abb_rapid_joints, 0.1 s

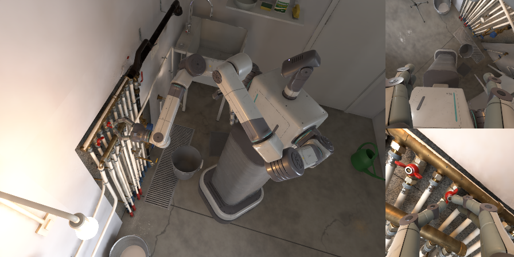R joints 114 17 -133 75 -148 87 -13, 757 -313 1239, 71 -71 0, -54 -55 64, 14, tips 0 -14 142, 12 11 142, -12 23 147. L joints 118 7 -71 80 -66 115 -8, 334 -63 1436, 0 0 -100, 0 -100 0, 126, tips 0 75 145, 12 -74 147, -12 -74 147. Torso joints 372. Camera 833 389 2225, -34 -44 -83, -87 49 9
T_ROB_R: MoveAbsJ [114.0,16.6,-133.5,74.9,-147.8,86.9,-13.4], vmax, fine, tool0;
T_ROB_R: g_MoveTo 14.2;
T_ROB_R: Set_thumb [0.0,-14.4,141.9];
T_ROB_R: Set_index [11.5,11.2,142.3];
T_ROB_R: Set_middle [-11.5,22.7,146.8];
T_ROB_L: MoveAbsJ [117.9,7.5,-70.7,79.6,-65.9,114.9,-7.9], vmax, fine, tool0;
T_ROB_L: g_MoveTo 126.1;
T_ROB_L: Set_thumb [0.0,75.1,145.4];
T_ROB_L: Set_index [11.5,-74.0,146.6];
T_ROB_L: Set_middle [-11.5,-74.0,146.5];
Set_torso [371.8];

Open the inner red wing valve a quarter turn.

T_ROB_R: MoveAbsJ [111.5,16.3,-129.4,73.2,-150.2,88.5,0.0], vmax, fine, tool0;
T_ROB_R: g_MoveTo 22.1;
T_ROB_R: Set_thumb [0.0,-21.6,144.5];
T_ROB_R: Set_index [11.5,17.6,145.0];
T_ROB_R: Set_middle [-11.5,22.8,146.7];
T_ROB_L: MoveAbsJ [117.8,7.5,-70.8,79.3,-66.0,114.9,-8.1], vmax, fine, tool0;
